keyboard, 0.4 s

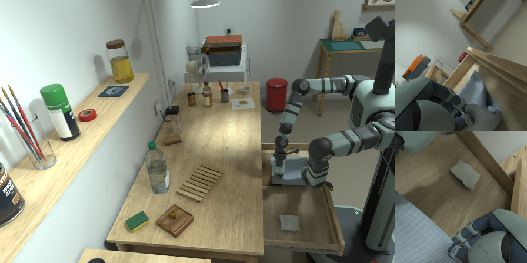R 333 1093 1160, 7 98 20, -32 21 -92, 0, tips 14 39 102, 17 50 105, 2 47 104, -10 43 102. L 466 1092 1134, 7 95 31, -17 32 -93, 0, tips 14 -39 101, 17 -51 105, 2 -48 104, -11 -45 103. Base. Camera 1858, -6 54 84, 99 10 0

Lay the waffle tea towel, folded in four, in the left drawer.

R> a6 f33 s29 e1 L> a5 f33 s29 i1
